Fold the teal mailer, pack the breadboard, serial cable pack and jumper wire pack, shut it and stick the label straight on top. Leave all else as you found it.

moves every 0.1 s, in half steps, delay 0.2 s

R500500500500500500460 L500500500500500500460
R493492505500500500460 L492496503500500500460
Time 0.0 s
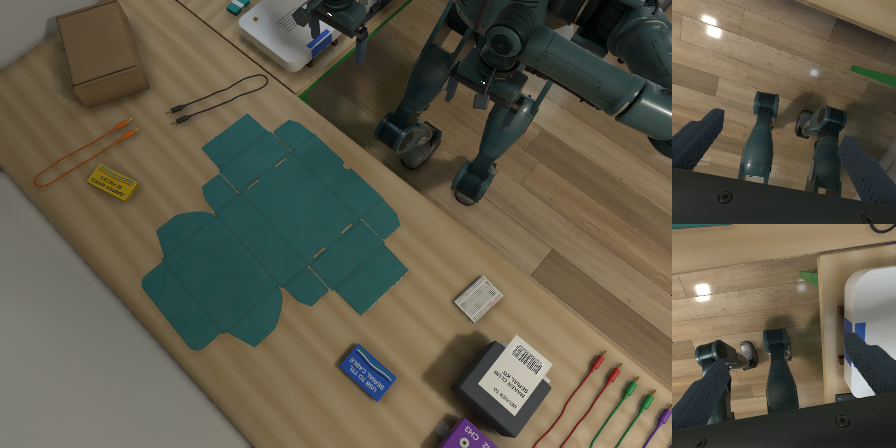C569 R498708432500600501421499561110e466663499 L566701384500600500421500561110e630657348

R482480511500500500460 L478492507500500500460
R467464518500500500464 L459486511500500500465
R451450526 L443478518500498500500
R451450526499500499500 L443478518
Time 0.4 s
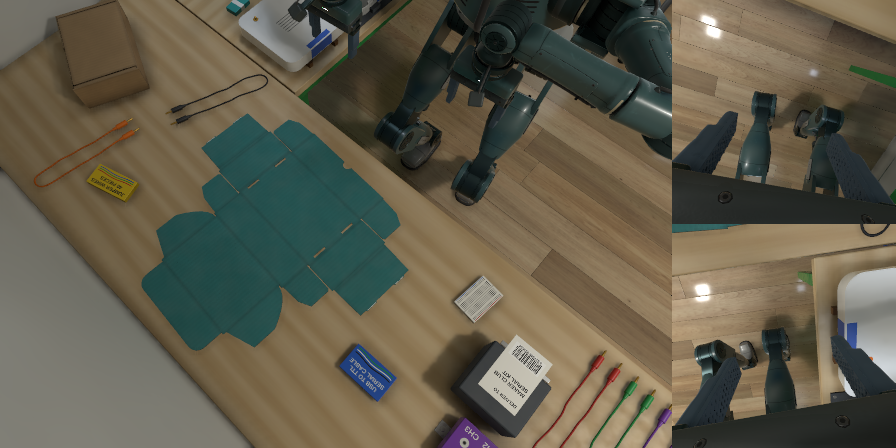C569 R494704434500600501421499561078e467663502 L561699386500600500421500561077e625656348

R463462520 L455484513
R478478512 L473492508
R493490505 L489496503
L497500500500500500500
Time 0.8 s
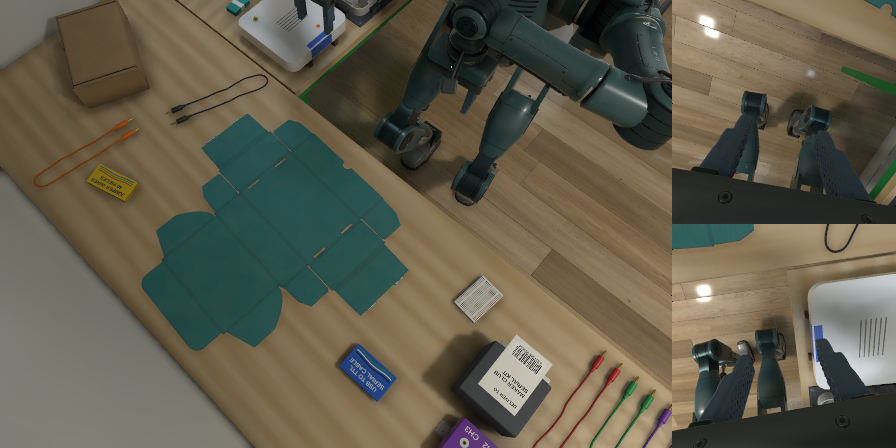C569 R486695439500600500421500561060e468663508 L551695389500600500421500561060e614653351

hold
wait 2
B501501500
B507504497
L501500499 B518509492
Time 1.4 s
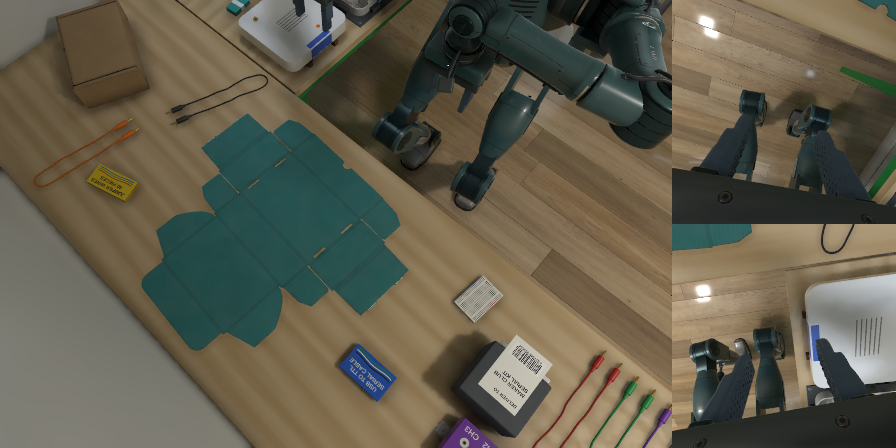C569 R486695439500600500421500561060e468663508 L551695389500600500421500561060e614653351

B531515487
B541520483
B549523479
B553525477
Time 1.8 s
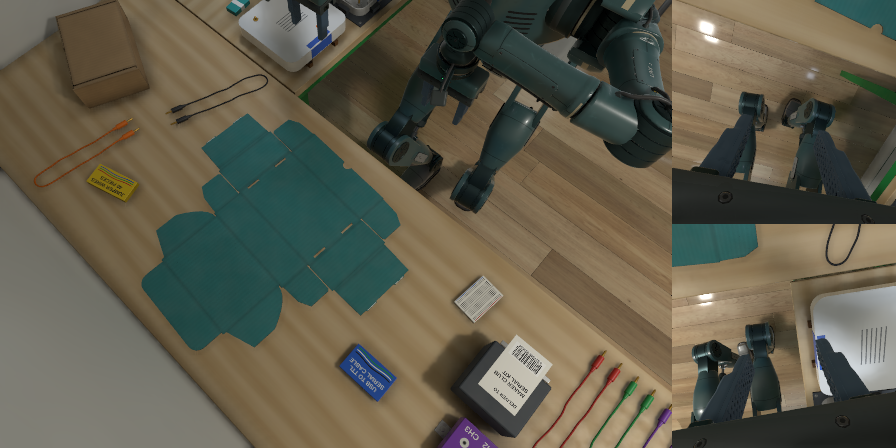C569 R483695432500600500423500563060e467663503 L547695380500600500422500563060e610653343

B555526476
L500500500 B554526477
B550524479
B543521482
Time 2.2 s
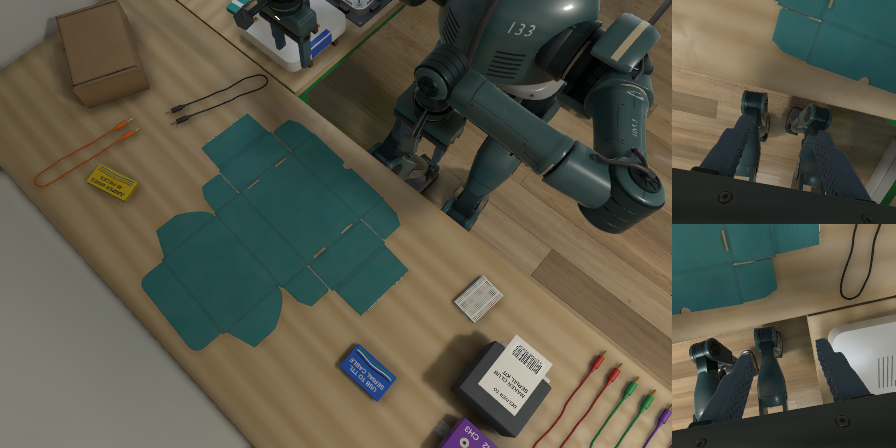C569 R474695412500600500428500569060e463663483 L533695355500600500428500569060e592653311

B533516486
B521511490
B509505496
hold
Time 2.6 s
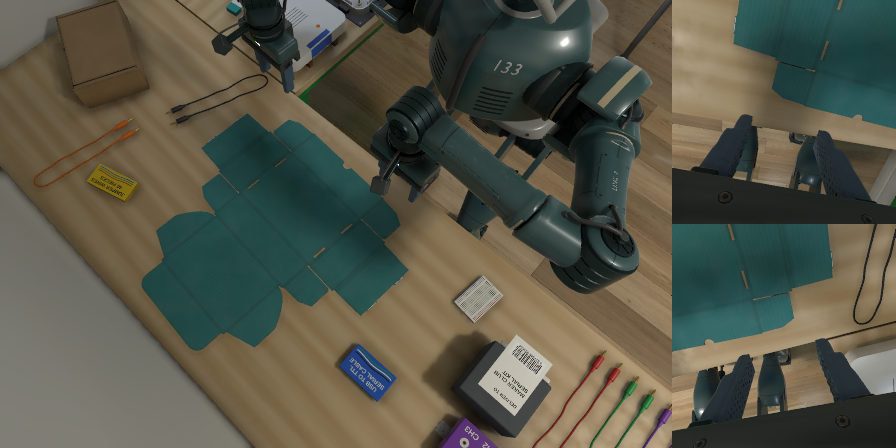C569 R467695401500600500431500572060e460663472 L525695341500600500431500572060e581653295

hold
hold
hold
hold
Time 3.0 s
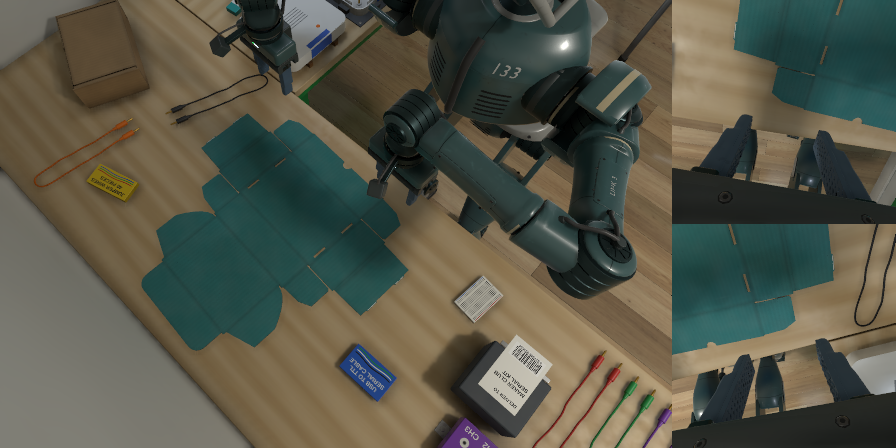C569 R468695401500600500431500572060e460663472 L525695341500600500431500572060e581653294

R498512484499500502500 L507514493500500500490
R496526463 L514530483
R494542441498500503500 L523550470498502499500
R492552422494502506500 L531564461
R491560414494502506500 L535574456499502497500
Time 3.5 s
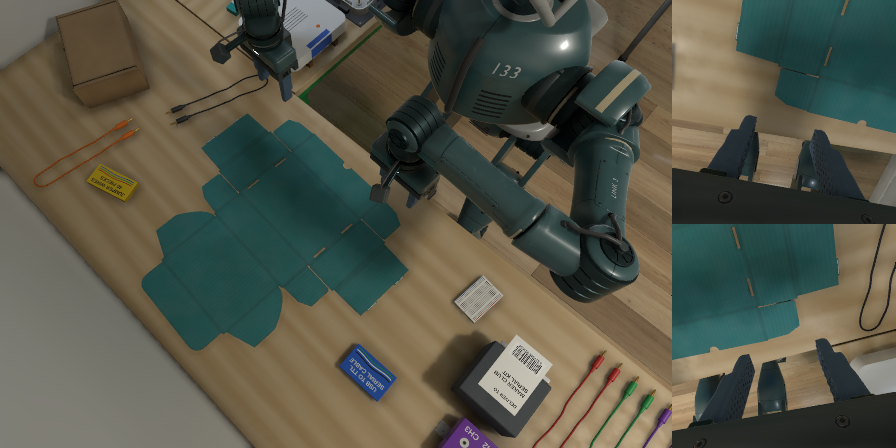C569 R467699395499600499431500572060e458663466 L527700339500600500431500572050e585657292

R490562411494502506500 L534576458499502497500
R491564414494502506500 L528578466497502498500
R493566421494500506500e493516435 L520580475
R493576442497500505500e496518452 L511580488
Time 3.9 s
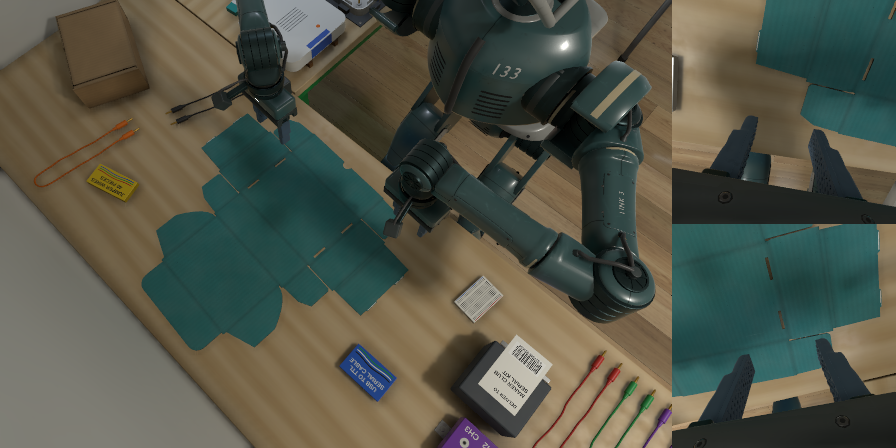C569 R465712377495600496432500573060e455666451 L534716329502600498432502573050e594667287

R495584465498500503500 L501574498e498528499
R498580484 L497558505
R498570496497500501500 L497542505
R500556500 L498524503
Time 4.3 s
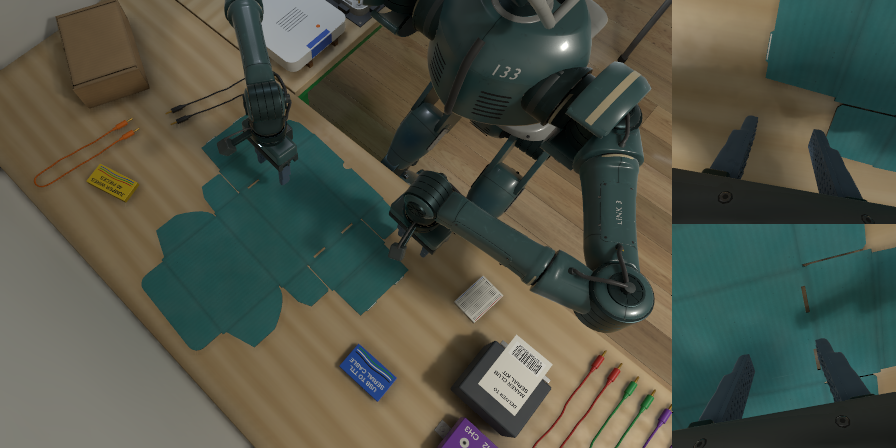C569 R464729366493600494432500573060e455672443 L535733327502600497432503574050e595674286

R500540500 L498510503
R500524500 L499504502
R500530500
hold
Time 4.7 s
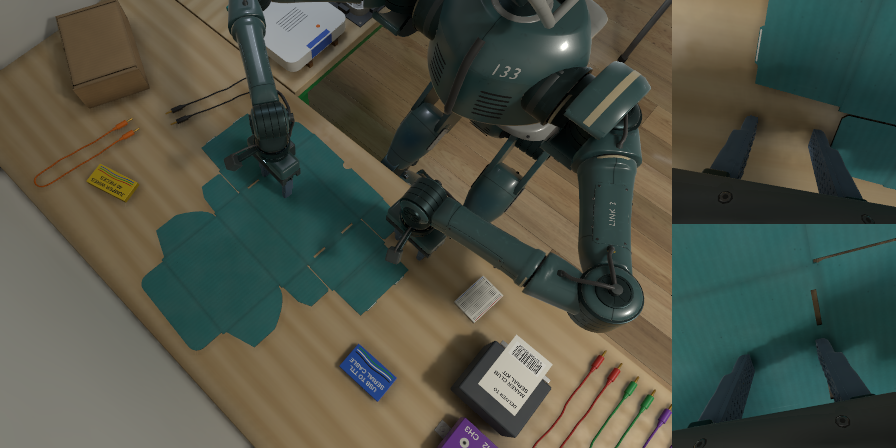C569 R464738366492599493432500573061e454675443 L535737328502600497432503573050e594675286

hold
L496504502
R500528500 L493504507
R500526500 L488502511
L485502514
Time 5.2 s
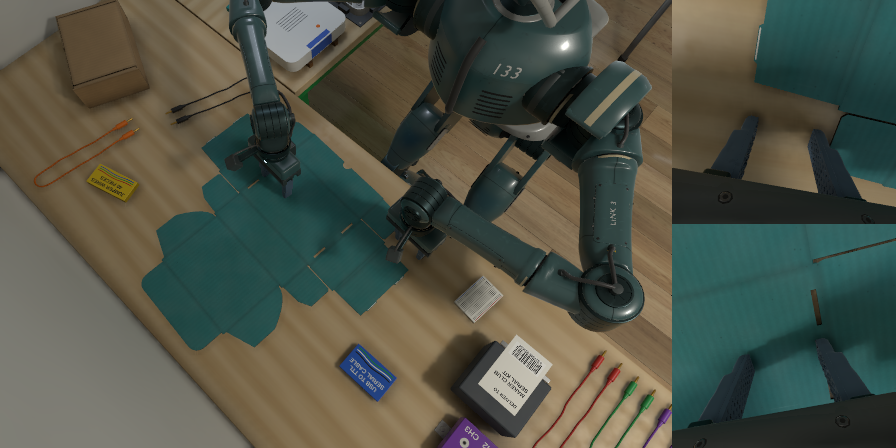C569 R464738366492599493432499573061e454675443 L535737328502600497432503573049e594676286

L485502512
L489502509
L491502506
hold
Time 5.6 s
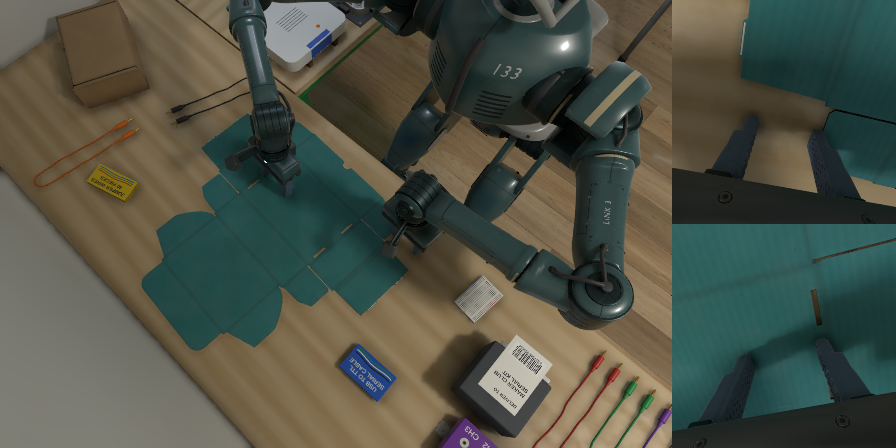C569 R464738366492599493432499573061e454675443 L533737330502600497432504573048e591676287

hold
L492500504
L492496504
L492488504
L489478505
L487470508
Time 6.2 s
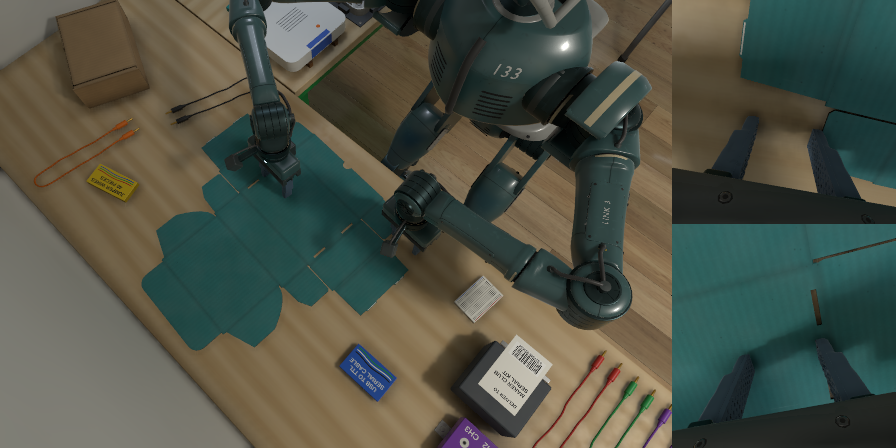C569 R464738366492599493432499573061e454675443 L533737330503600496432505573049e590675287

L481464514
L473462523
L463464533
L455474542
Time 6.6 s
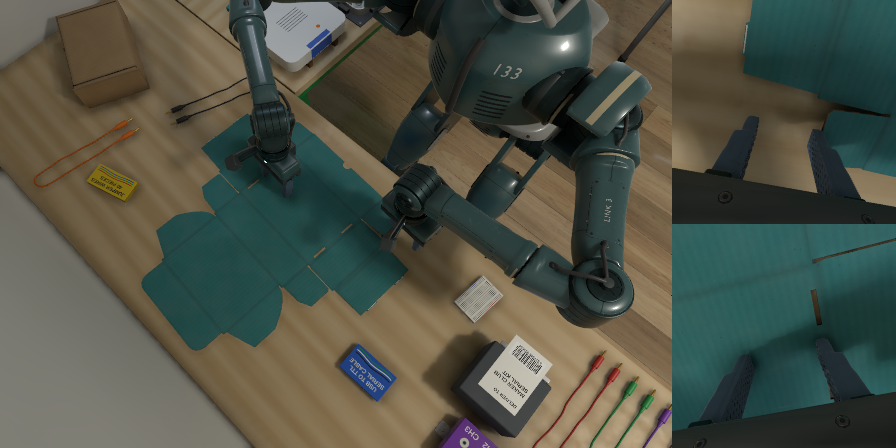C569 R464738366492599493432499573061e454675443 L532731331503600496432505573048e589673288

L450486548
L448508552
L451516547
L460522541
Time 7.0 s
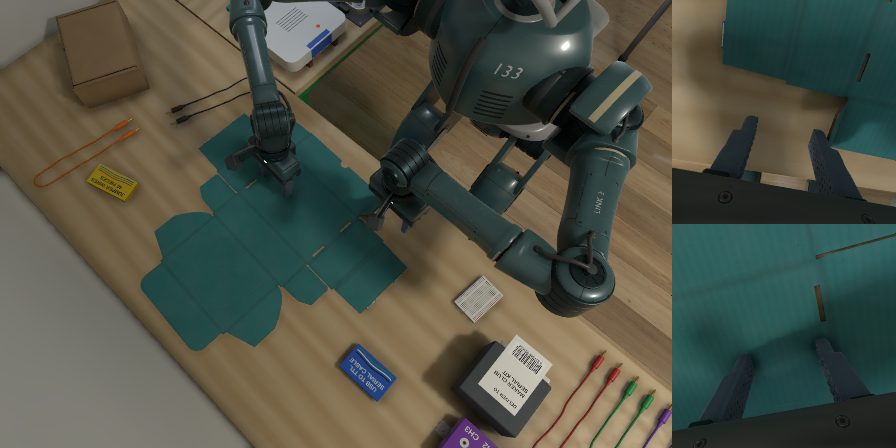C569 R464738365492599493432500573060e454675443 L523724341502600497432504574050e576670293

L465530534
L474534524
L483534515
L489530509e486506510
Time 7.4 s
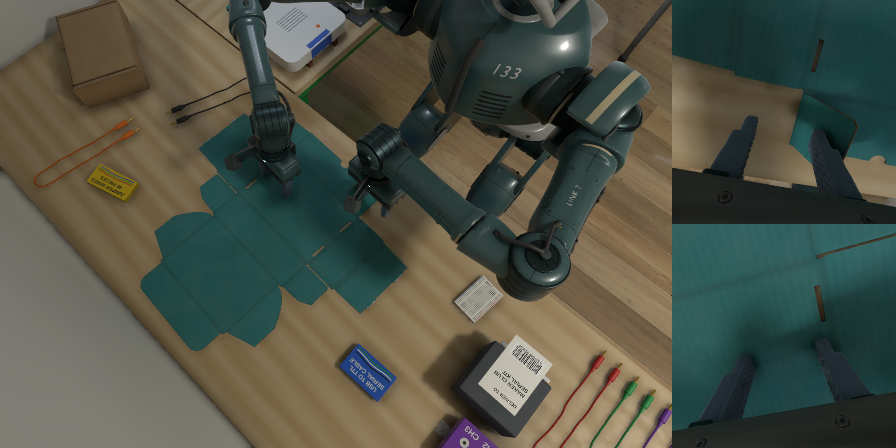C569 R464738365492599493432499573060e454675443 L515729350502600497432503574050e566673299

L494526506e490502508
L496518502e495506504
L496512499
L493502496
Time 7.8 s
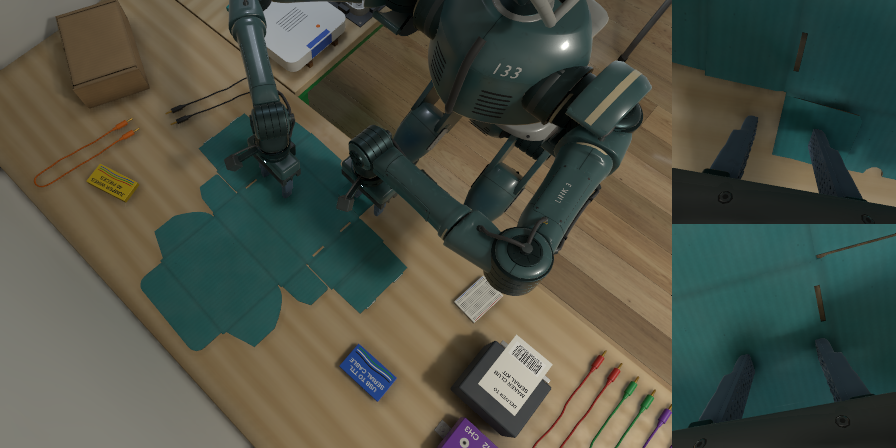C569 R464738365492599493432499573060e454675443 L513735352502600497432503573050e564674300

L490490490
L479476478
L470466465
L462466445
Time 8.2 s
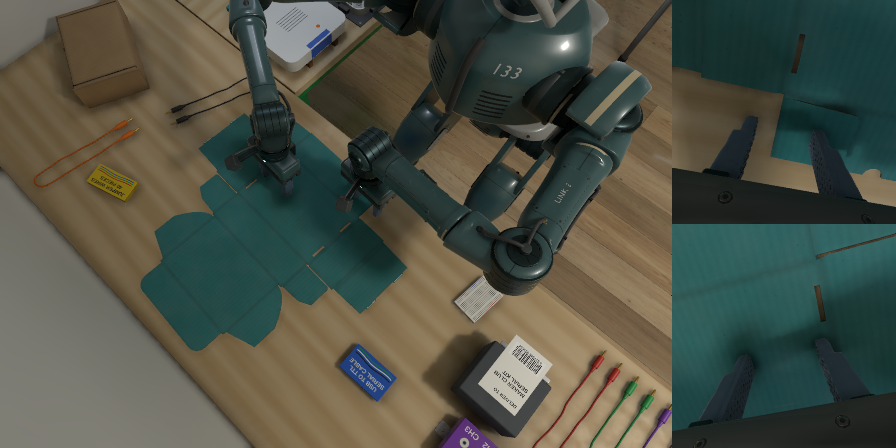C569 R464738365492599493432499573060e454675443 L513734351502600498432503574050e564674300

L460476427
L473488412
L487498402
L493502396
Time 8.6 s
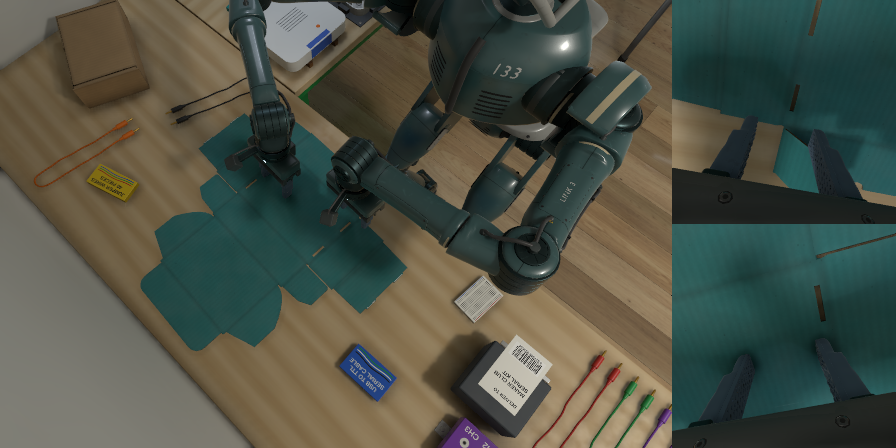C569 R464738365492599493432499573060e454675443 L505727340502600498432503573050e566671299

L493506396
L486510396
L477514398
L470518402497500501500
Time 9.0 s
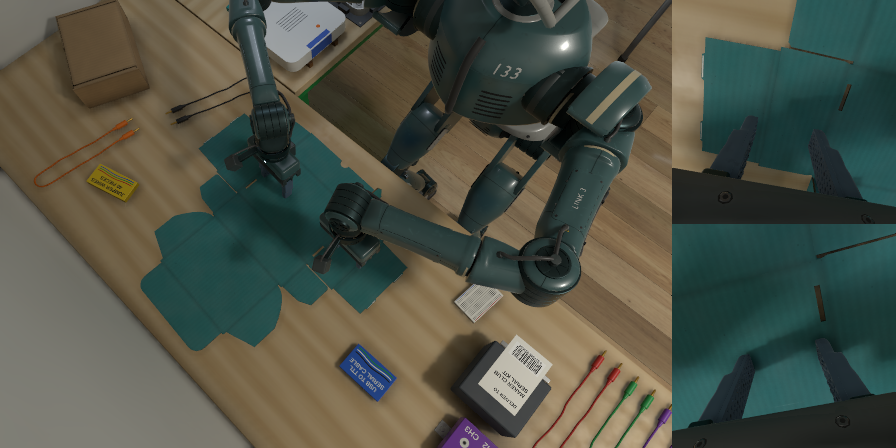C569 R464738365492599493432499573060e454675443 L504727318502600498432503574050e573672295

L467520410
L471528432
L479534457
L485532483
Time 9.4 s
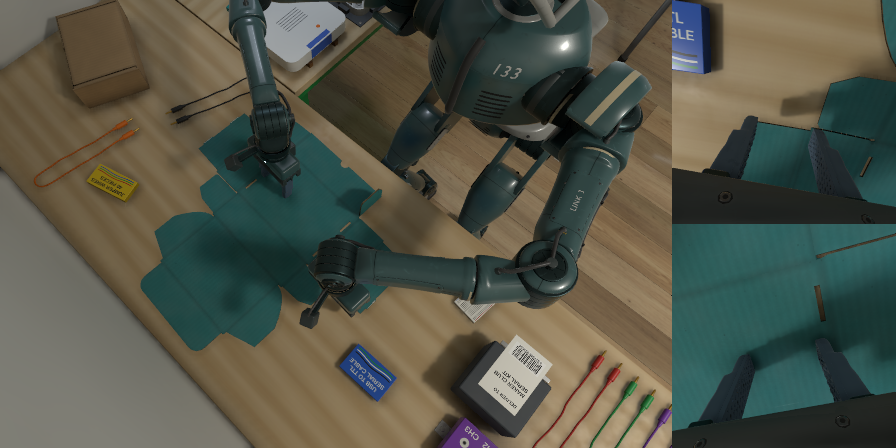C569 R464738365492599493432499573060e454675443 L498730297502600498432503573050e572674295

L487526501
L485518512
L483508515
L484504513
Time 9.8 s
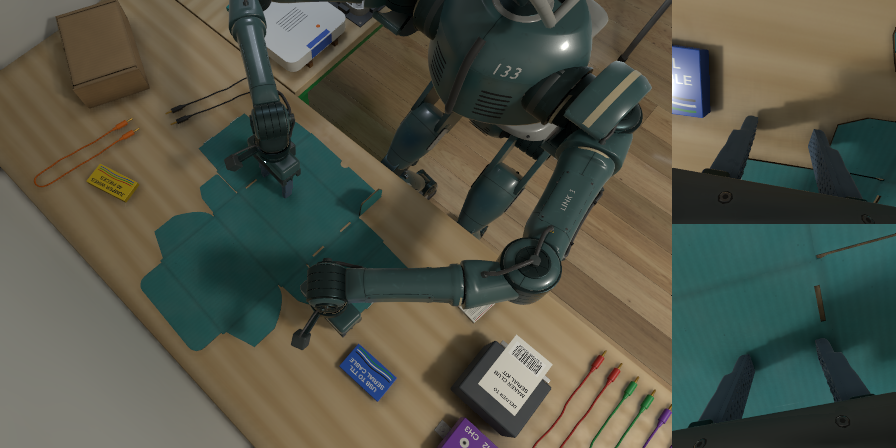C569 R464738365492599493432499573060e454675443 L495737292502600497432503573050e567678298

L489502509
hold
hold
L494500506
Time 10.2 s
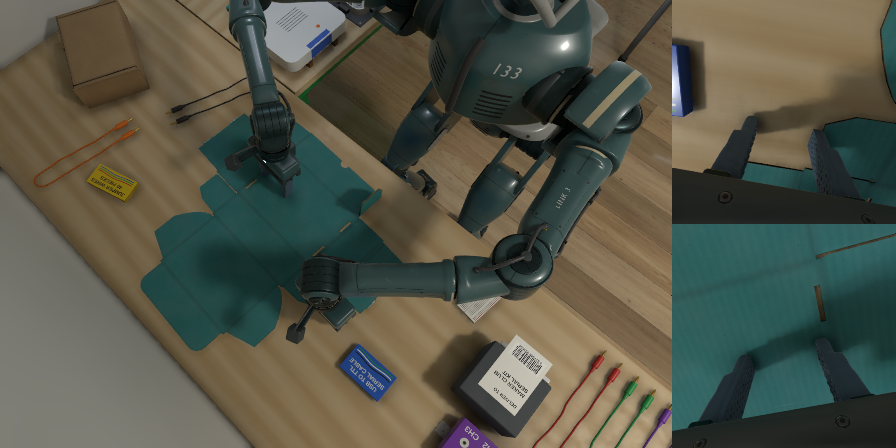C569 R464738365492599493432499573060e454675443 L493737294503600497432504573049e566678299

L494496506
L494488506502498501500
L493478507
L489472512
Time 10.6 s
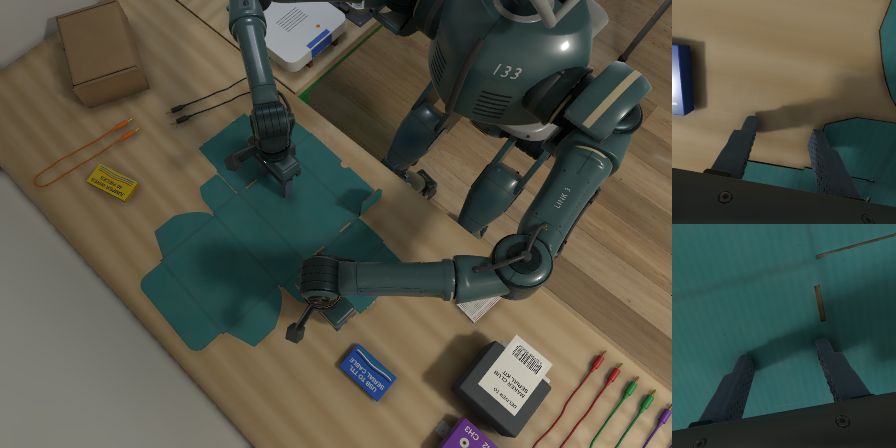C569 R464738365492599493432499573060e454675443 L493736294503600497431504573049e566677299

L484468516
L476464525
L466464535
L457476546
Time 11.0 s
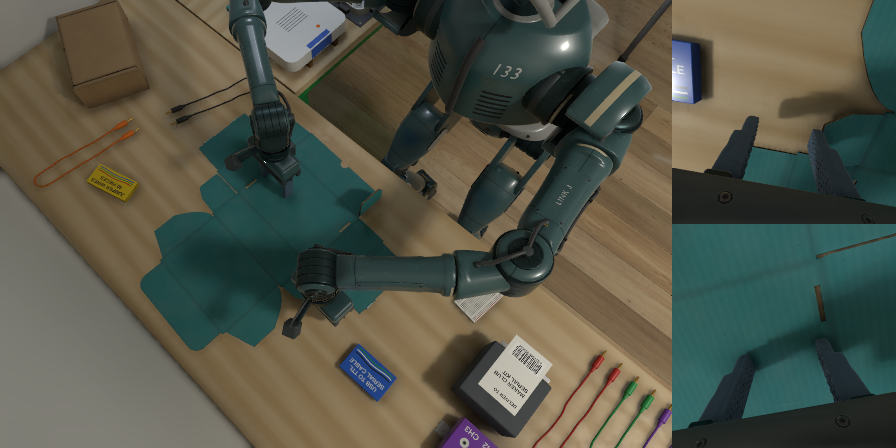C569 R464738365492599493432499573060e454675443 L492729295503600497431504572048e565675300

L451490554
L448512559
L454514546
L459522540
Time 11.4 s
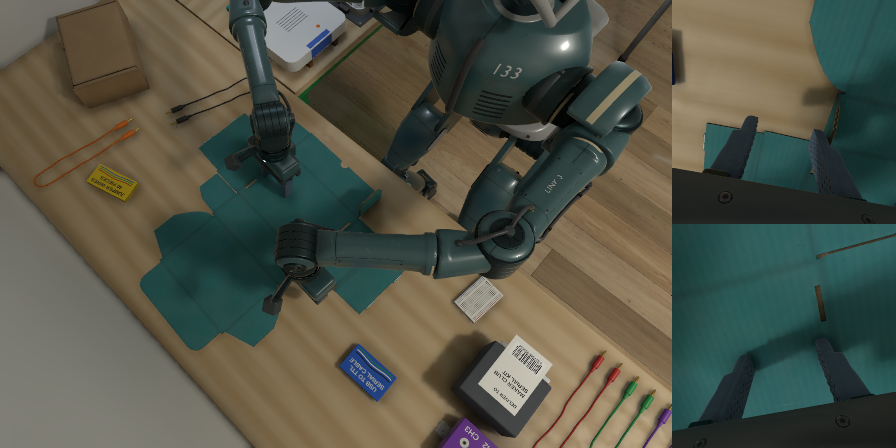C569 R464738365492599493432500573060e454675443 L482724306502600498431503573050e555672308

L463532533
L474536524
L482536517
L489532509
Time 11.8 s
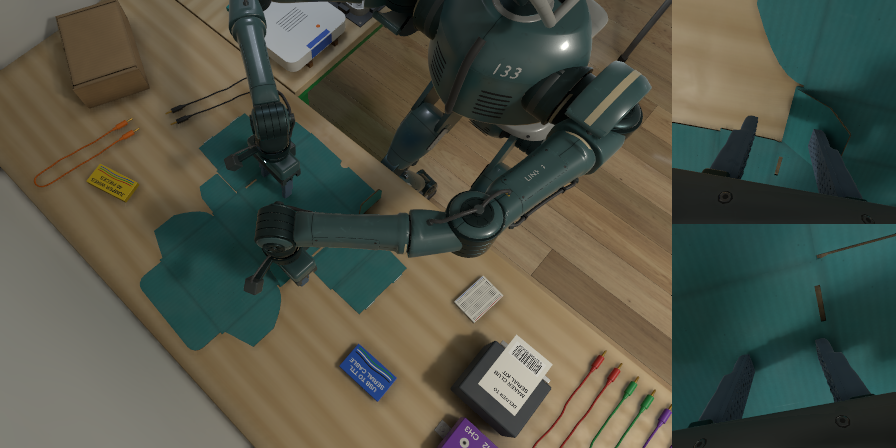C569 R464738365492599493432499573060e454675443 L475730314502600498431503573050e548675316

L492526504
L494520501
L497512501
L501502503
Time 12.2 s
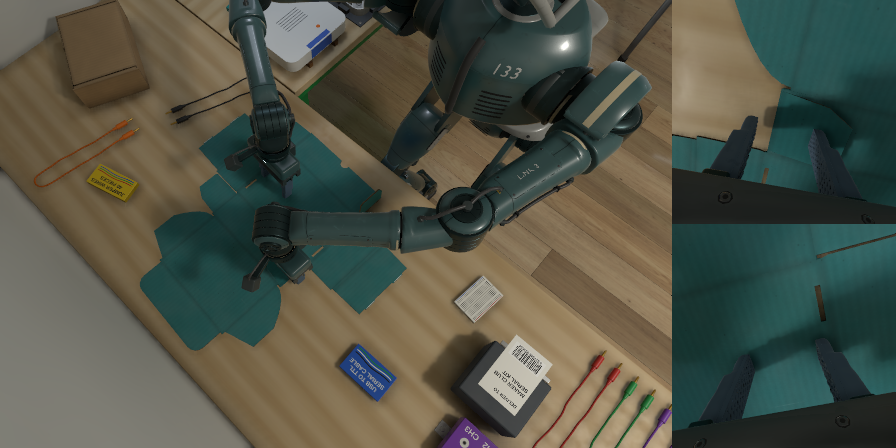C569 R464738365491599493432499573060e454675443 L473735315502600498431503573050e546678319

L507490507
L519476518
L533466522500500500478
L553470529
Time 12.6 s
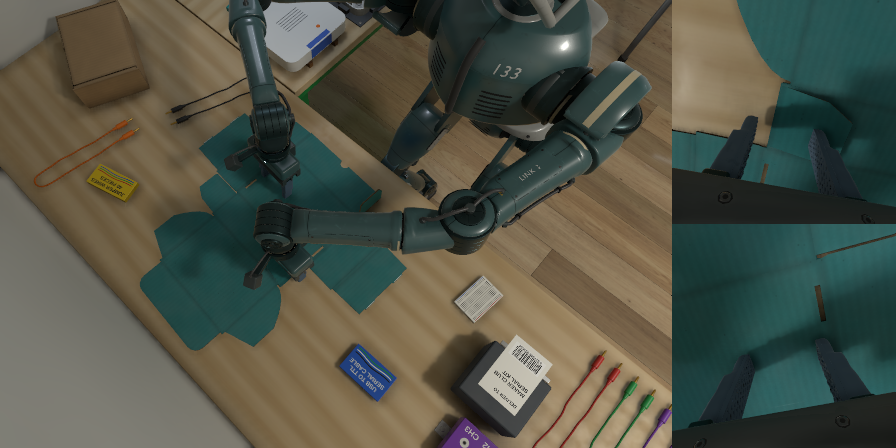C569 R464738365492599493432500573060e454675443 L475732317502600498431503573050e549676315

L573478528501500498500
L587490511
L593500488
L591508465e586494440
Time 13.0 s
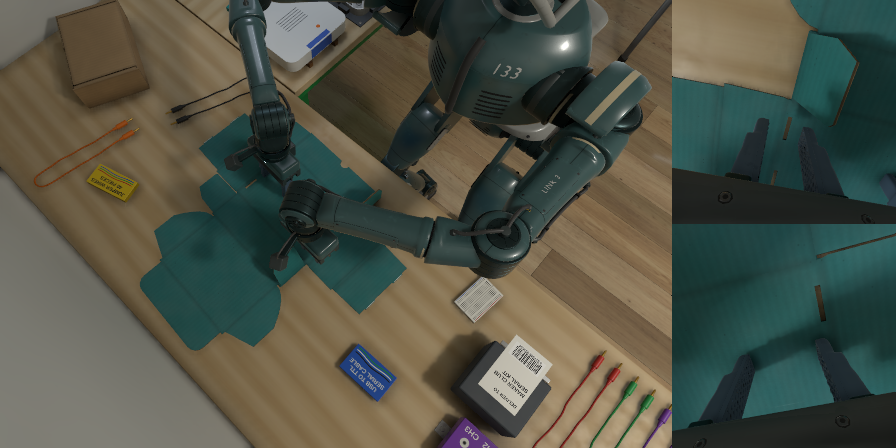C569 R464738365492599493432500573060e454675443 L488727322502600497431503573028e557673306

L585512449
L581512437
L579514433
L576514431
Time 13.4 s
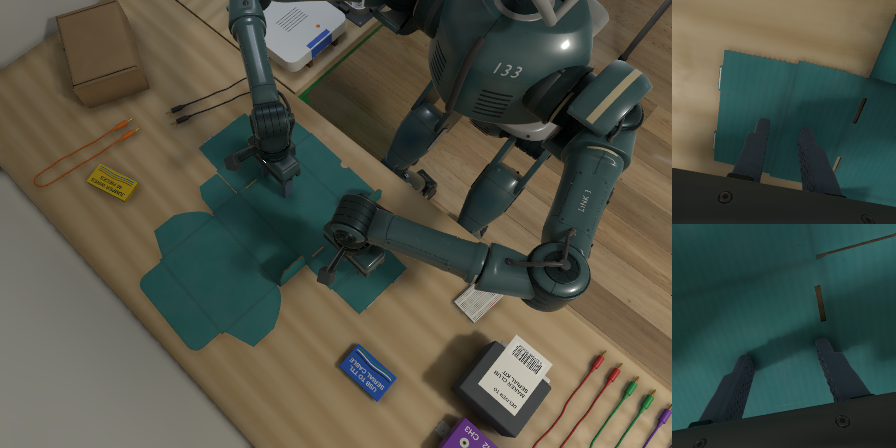C569 R464738365492599493432500573060e454675443 L508728314501600497431503573028e575672293

L571516434
L554524449501500498500
L533532469
L512532489
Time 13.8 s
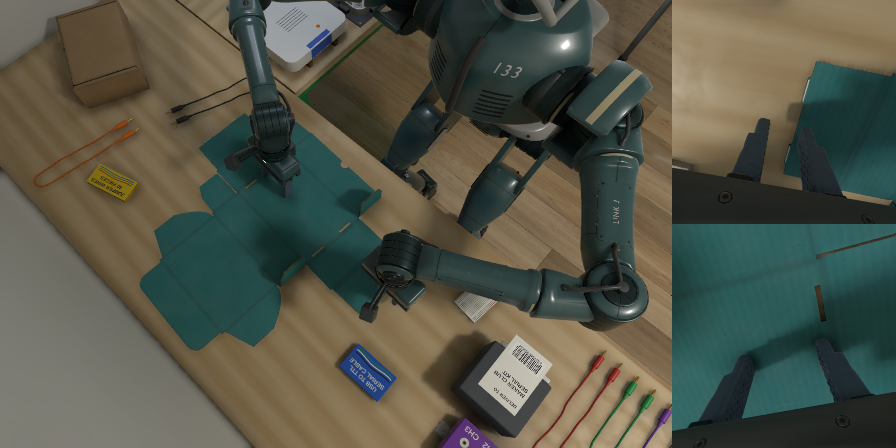C569 R464738365491599493432499573060e454675443 L525732299501600497431503573028e597674286

L496526502
L485516512
L483508515
L487504513
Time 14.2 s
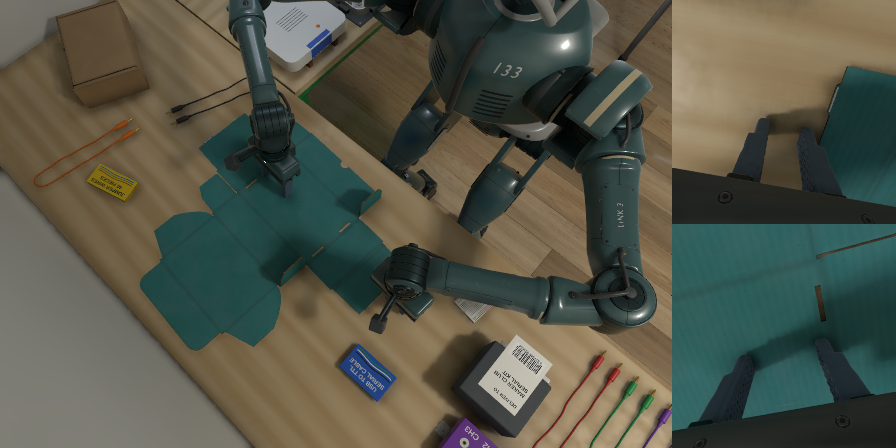C569 R464738365492599493432499573060e454675443 L526737298502600497431503573028e599676285

L490502508
L492502504
hold
hold
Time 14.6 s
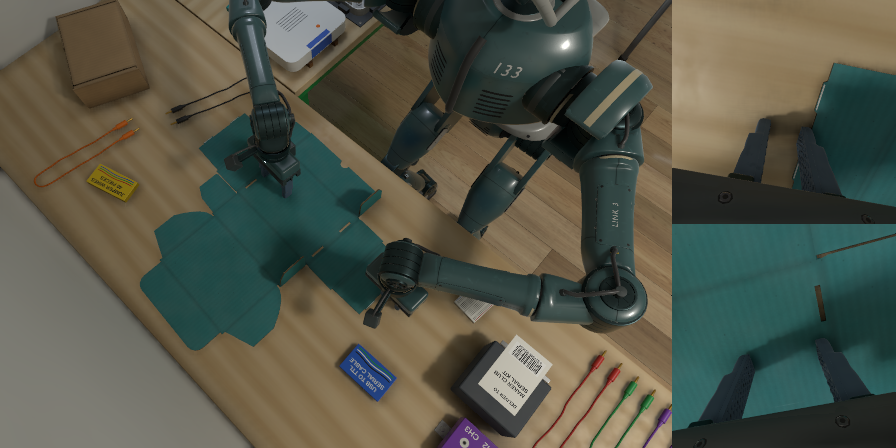C569 R464738365491599493432499573060e454675443 L525737300502600497431504572027e596677286

L493500503
L492496502
L491486503
L489478505
L486472507
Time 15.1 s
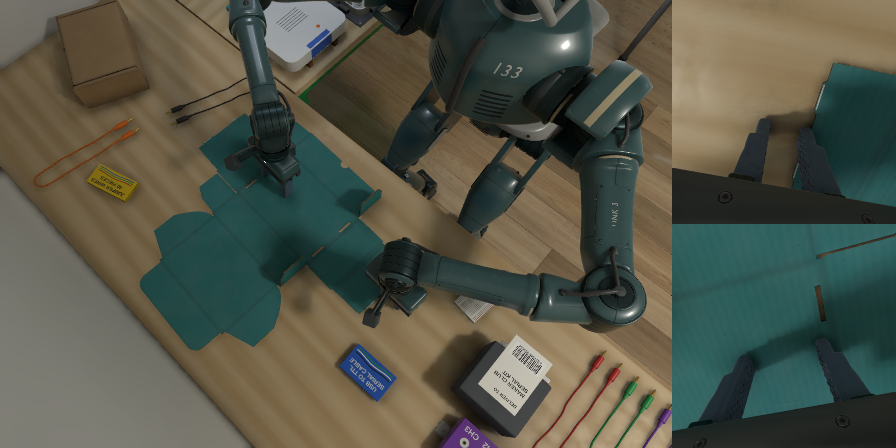C569 R464738365492599493432499573060e454675443 L525736300503600497431504573027e595676286

L482466512
L474462521
L466462532502502501504
L455470542e454478515
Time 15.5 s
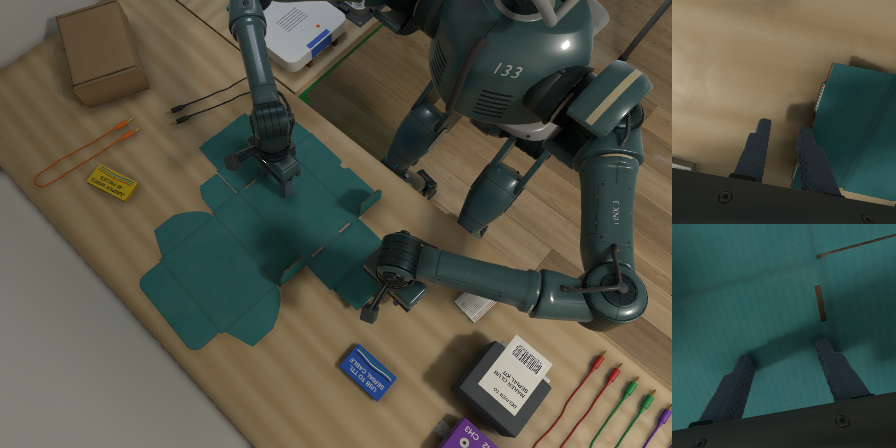C569 R464738365491599493432499574060e454675443 L523729302503600497431505572025e593673287

R502526501 L448482552503500502513
L446504555
R496504499500500500500 L513502477498500499500
hold
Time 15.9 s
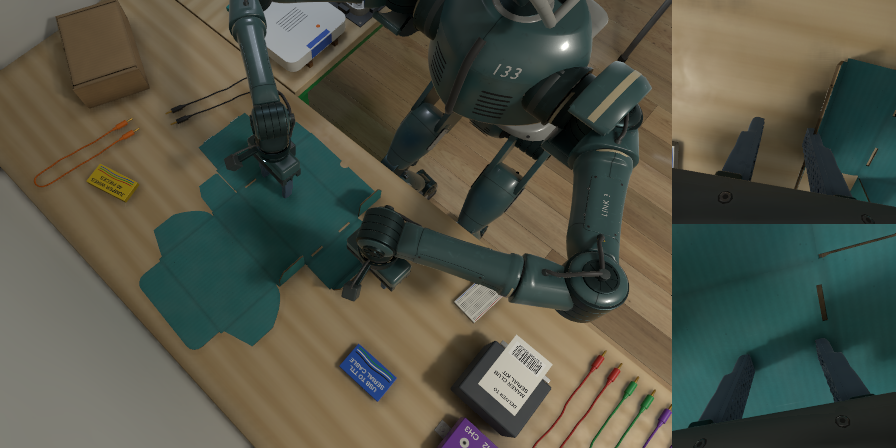C569 R464738365492599493432500573060e454675443 L514723311503600498432504573040e583669290

hold
hold
L499500502
hold
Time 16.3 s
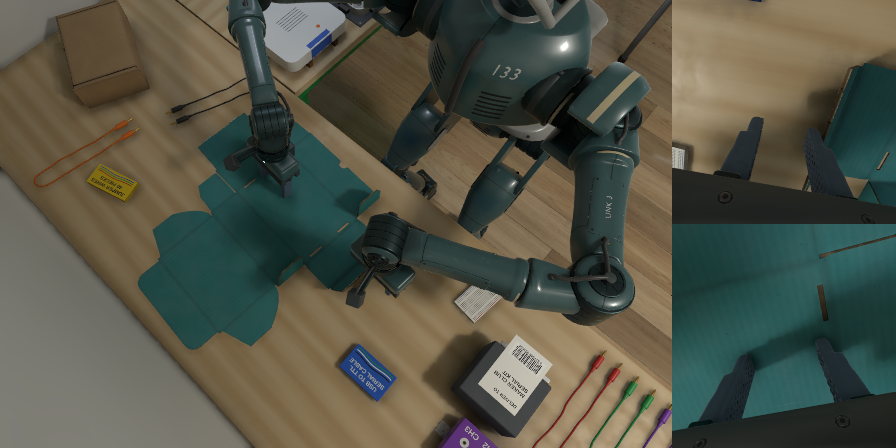C569 R463738365492599493432499573060e454675443 L518723306504600497432505573040e588669288

L500502500500500500514
R500506500 L493502507
R500508500 L484502516502500501495
R500512500 L471502529
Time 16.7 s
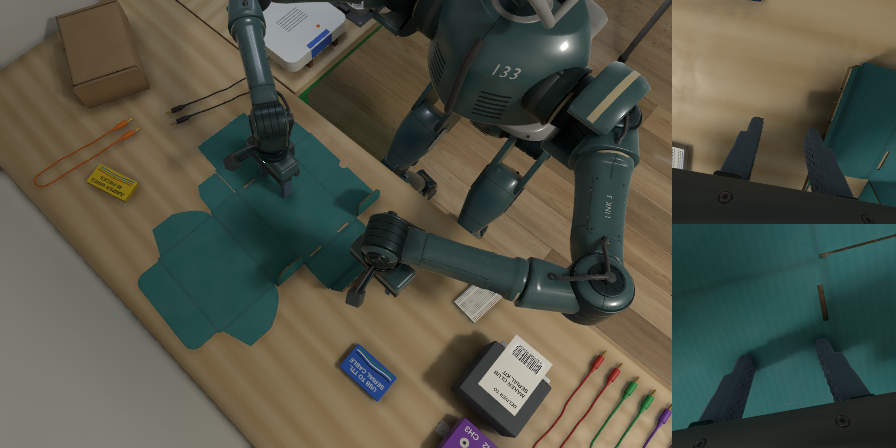C569 R463738365491599493432499573060e454675443 L518723306504600497432505573040e588669288

R500514500 L461506539502500501506
L460514541
L465522534500502500514
L483520515
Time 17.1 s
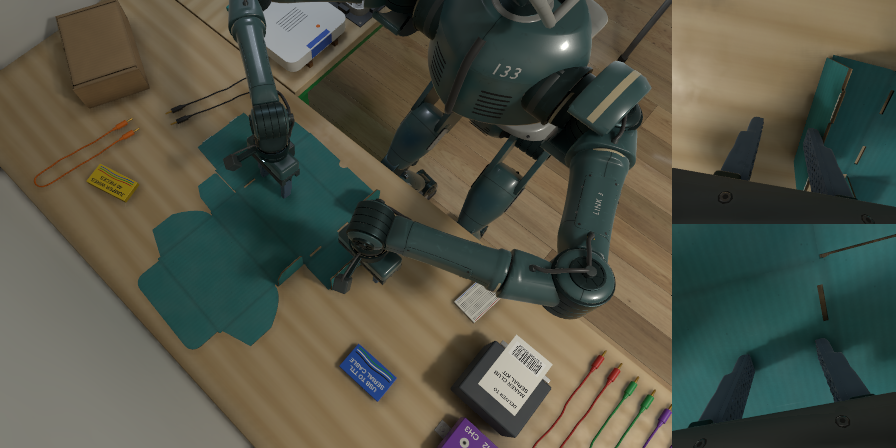C569 R463738365491599493432499573060e454675443 L510724314503600498432504573046e580670291

L502512497501500503500
L523510477499500504500
L534514465497500508500
L534526467496500509500
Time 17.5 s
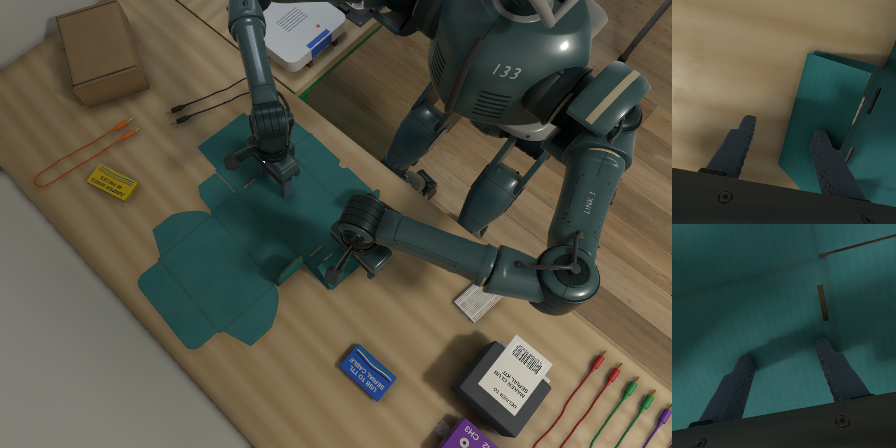C569 R463738365491599493432499573060e454675443 L509727315501600497432503573054e578671292

L526536479496500509500
L514538490497500508500
L503534499497500505500
L496526507498500503500
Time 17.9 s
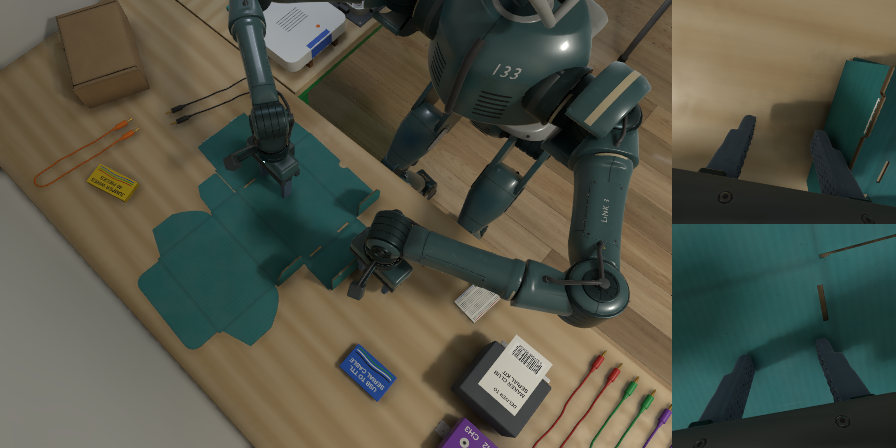C569 R463738365491599493432499573060e454675443 L516732309494600494432500573054e589674288

L490516508498500503500
L488508511496500502500
L487502513496500502500
L489494512
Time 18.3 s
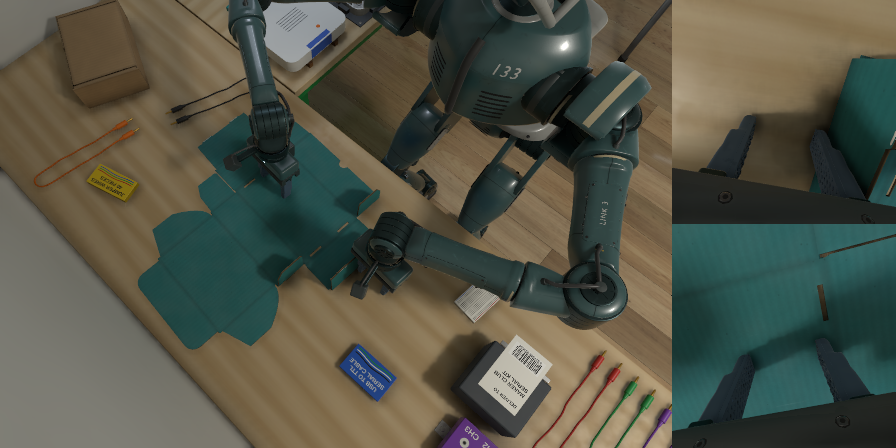C569 R463738365491599493432499573060e454675443 L515737311491599492432500573053e589677288

L489486512
L487476513501502503500
L485470514
L482464519
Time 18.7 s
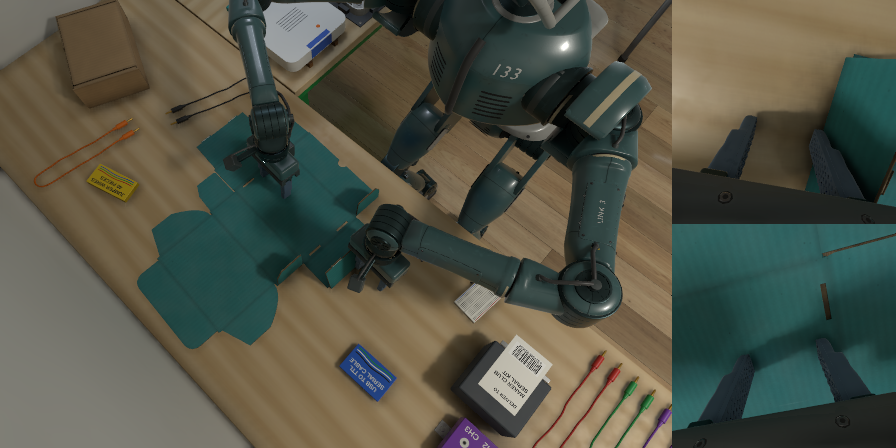C569 R463738365491599493432499573060e454675443 L514734312491599490432501573052e587675288

L477462523
L471462529
L466466535
L465472537e460478519
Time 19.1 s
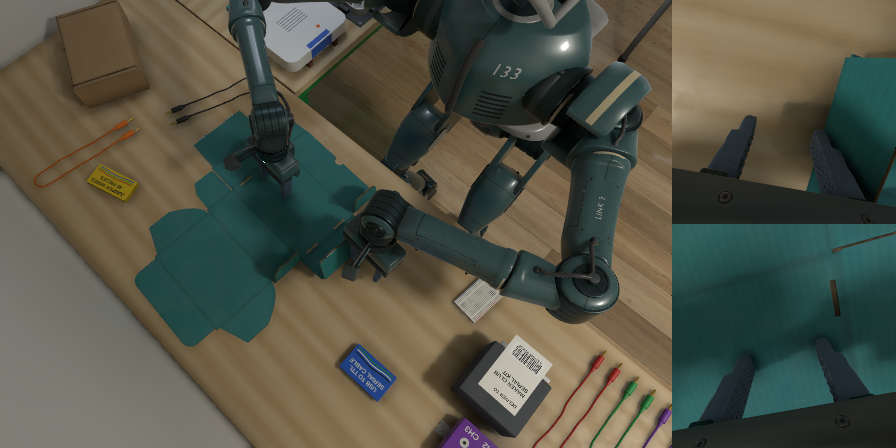C569 R463738365491599493432499573060e454675443 L510726316490599490432501573052e583672290

L463478537
L468490534
L476500525501500498500
L485508514
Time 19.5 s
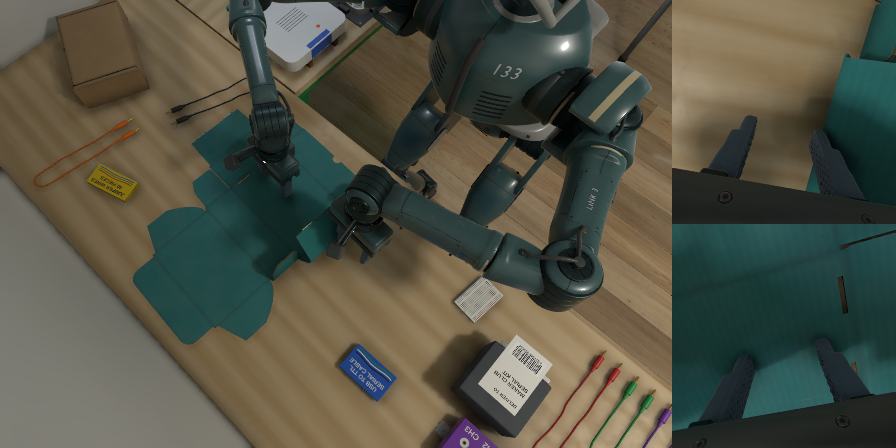C569 R463738365491599493432499573060e454675443 L504719323489599490432499573052e576667294

hold
hold
hold
R499516502 L496502502
